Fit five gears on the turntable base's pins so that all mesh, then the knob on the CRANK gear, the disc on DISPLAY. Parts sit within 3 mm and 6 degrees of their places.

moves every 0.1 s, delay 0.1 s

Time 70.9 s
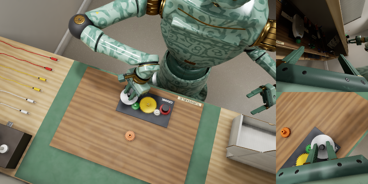C569 R488720327464590476446501584026e445664375 L641758330412524458455426550110e642734408

R500491501
R501481501
R501470502
R502461506500500500540
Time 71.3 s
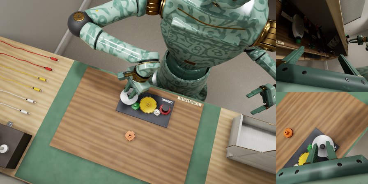C569 R488714327464590476446501584026e445661376 L640758330412524458455426550110e642734408

R504456513500500500540
R507456518500500500540
R508461520500500500535
R506470518
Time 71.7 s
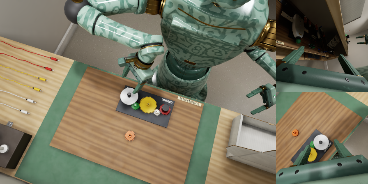C569 R490697333464590475446502584089e445647380 L641758330412524458455426550110e642734408

R504480512
R502489507
R501496503
hold
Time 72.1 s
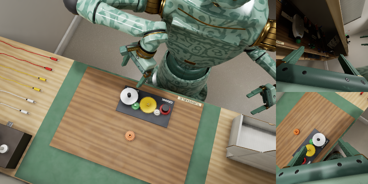C569 R491689338464590475445501584100e446639384 L641758330412524458455426550110e642734408

hold
hold
hold
hold
